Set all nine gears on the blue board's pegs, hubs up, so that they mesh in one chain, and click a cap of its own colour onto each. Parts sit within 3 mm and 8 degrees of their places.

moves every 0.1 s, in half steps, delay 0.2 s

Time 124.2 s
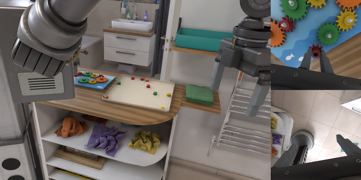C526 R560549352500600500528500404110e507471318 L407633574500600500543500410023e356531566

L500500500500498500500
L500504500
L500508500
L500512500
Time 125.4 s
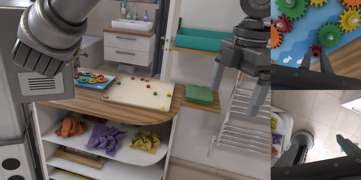C526 R560549352500600500528500404110e507471318 L407638574500600500543500410023e358532567

L500512500
L500512500
L500512500
L501512498
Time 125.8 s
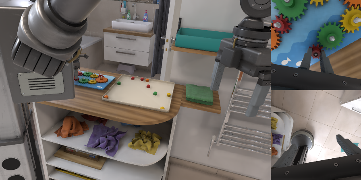C526 R559549352500600500528500404110e507471318 L407641574500600500543500410023e359532568

L501510498e498510499
L500506500e496508499
hold
hold
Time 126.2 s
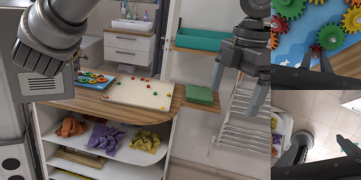C526 R560549352500600500528500404110e507471318 L407643574500600500543500410023e360533569

hold
L500500500500500500515
hold
hold
hold
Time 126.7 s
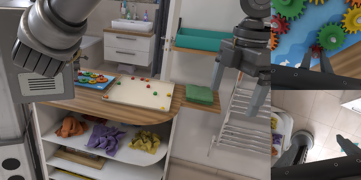C526 R559549352500600500528500404110e507471319 L407643574500600500543500410028e360534569

hold
L500486500
L502468501
L522448500
L548436499
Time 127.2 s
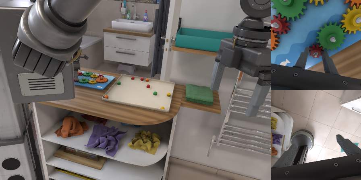C526 R560549352500600500528500404110e507471319 L407641574500600500543500410038e359534569

L580444498
L604466496
L619488496
L625498498
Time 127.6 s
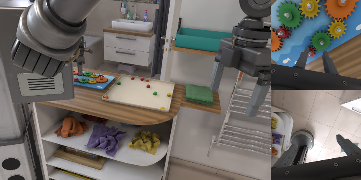C526 R559549352500600500528500404110e507471319 L417630573500600500544500410038e362531570

L623500497
L621502496
L619502496
L621504496e623504520
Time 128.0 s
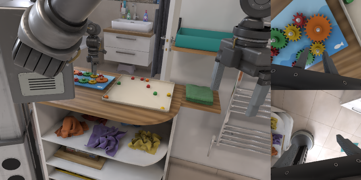C526 R560549352500600500528500404110e507471319 L441630573500600500544500410038e385533581

L621504496e624502510
L620504498e621500503
L619508496e615506494
L621508496e618504487
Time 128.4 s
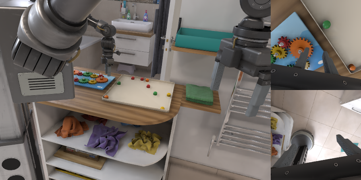C526 R560549352500600500528500404110e507471318 L465631572500600500544500410038e410534585

L619508496
L618510497
L618510497
L620510498
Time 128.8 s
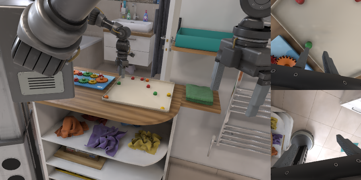C526 R559549352500600500528500404110e507471318 L489632572500600500544500410038e434535583

L618510497
L619512496
L615516496
L610520497
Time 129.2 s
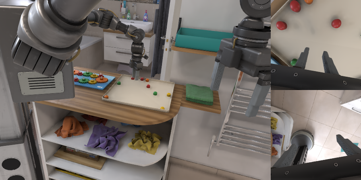C526 R559549352500600500528500404110e507471318 L513635571500600500543500410038e456538575

L584526499
L551528500
L520520503
L507508503
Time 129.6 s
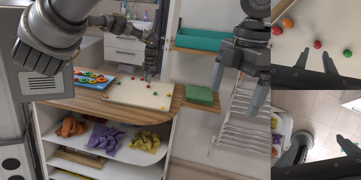C526 R560549352500600500528500404110e507471318 L532639570500600500543500410038e477543559

hold
hold
hold
L500514500
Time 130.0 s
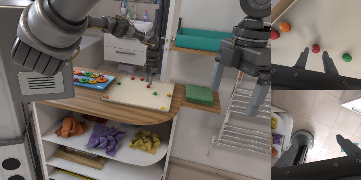C526 R559549352500600500528500404110e507471318 L534641570500600500543500410038e481545555

L498530499
L498540499
L500534500
L499522502
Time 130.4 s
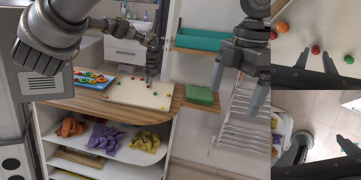C526 R559549352500600500528500404110e507471318 L534644570500600500543500410038e481547554

hold
hold
hold
L500500500500500500474
hold
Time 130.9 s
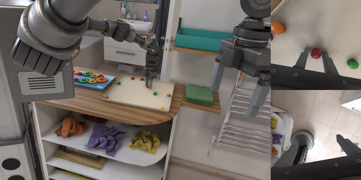C526 R559549352500600500528500404110e507471318 L534648570500600500543500410038e482551552

hold
hold
hold
hold
hold
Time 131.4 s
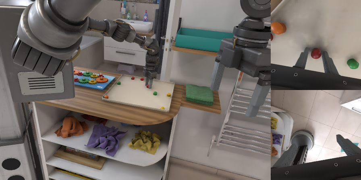C526 R560549352500600500528500404110e507471318 L534648570500600500543500410038e482551552

hold
L500490500
L500474500
L487452500
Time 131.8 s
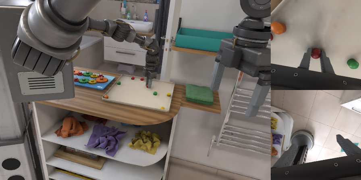C526 R560549352500600500528500404110e507471318 L534648570500600500543500410025e482551552

L463432501e448440566
L431434502
L401452503
L383472505
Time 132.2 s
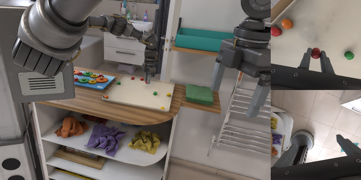C526 R560550352500600500528500404110e507471318 L531640570500600501543500410025e477544559

L375484504
L377490503
L375492502
L377492503
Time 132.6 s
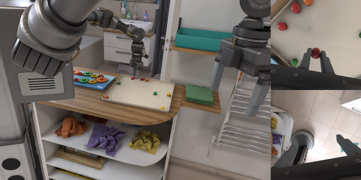C526 R559549352500600500528500404110e507471318 L507633571500600501543500410025e456537575

L375492502
L375492502e386488524
L379494504e383488516
L377494503e381492509
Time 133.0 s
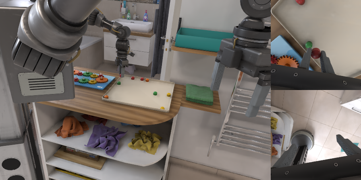C526 R560549352500600500528500404110e507471318 L483631572500600500543500410025e432536583

L377496503e378496501
L379496504e379496493
L377498503
L377498503
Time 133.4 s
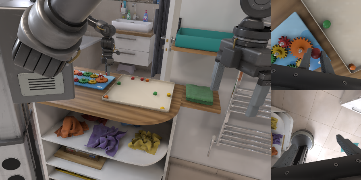C526 R560549352500600500528500404110e507471319 L459630572500600500543500410025e409534585

L377498503
L379498504
L380500502e379492448
L380506502e385496442
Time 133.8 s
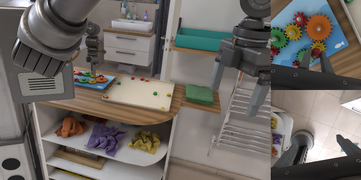C526 R559549352500600500528500404110e507471319 L435630573500600500543500410025e384533581

L386514502e394494441
L407524503e421494453
L442532502
L476530502
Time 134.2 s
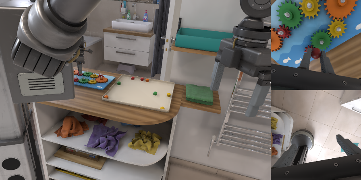C526 R559549352500600500528500404110e507471318 L412631574500600500543500410025e362532570

hold
hold
hold
hold
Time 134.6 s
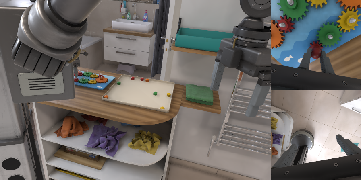C526 R560549352500600500528500404110e507471318 L407636574500600500543500410025e357532567

hold
L500500500
L500502500
L500506500
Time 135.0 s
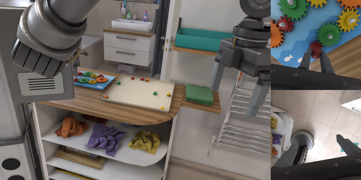C526 R559549352500600500528500404110e507471319 L407636574500600500543500410025e357532567

L500512500
L500516500
L500518500
L500518500
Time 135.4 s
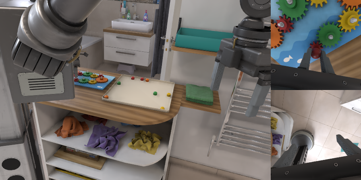C526 R559549352500600500528500404110e507471319 L407637574500600500544500410025e357532567

L500518500
L500520500
L500522500
hold
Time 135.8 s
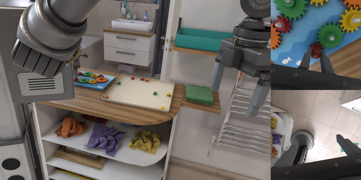C526 R559549351500600500528500404110e507471319 L407639574500600501544501410025e359532568

L500516500
L498506499
L498500499
L500494500
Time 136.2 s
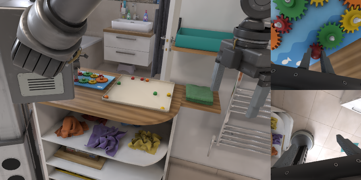C526 R559550351500600500528500404110e507471318 L407640574500600501544501410025e359533568

L500492500
hold
hold
hold
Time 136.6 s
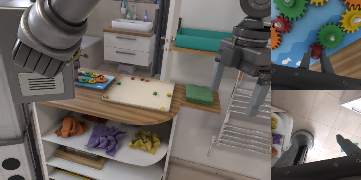C526 R559549352500600500528500404110e507471319 L407640574500600500544500410025e359532568

L501500498
hold
hold
L500496500
L500496500498500499513
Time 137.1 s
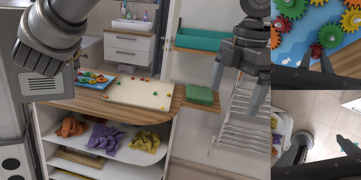C526 R559549352500600500528500404110e507471319 L407640574500600501544501410025e359532568

hold
hold
hold
hold
L498488499
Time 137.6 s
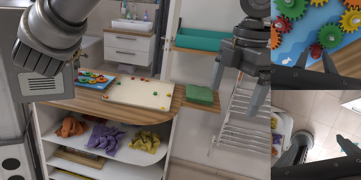C526 R559549352500600500528500404110e507471319 L407639574500600500544500410038e359532568

L501470498
L524456494
L556452487501498498500
L591464481501498496500
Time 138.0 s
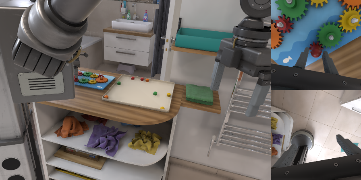C526 R560549352500600500528500404110e507471318 L406637574500600500544500410038e357531567

L609482477502498494500e577514546
L618496476502498494500e600516552
L618500476502498494500e612516549
L618502476504498495500
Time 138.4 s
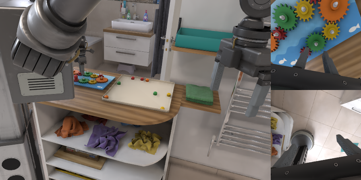C526 R559549352500600500528500404110e507471318 L421630571502600501545500410038e367531573

L619502474504498495500
L617504473502498494500
L619504474502498494500
L616506475502498494500
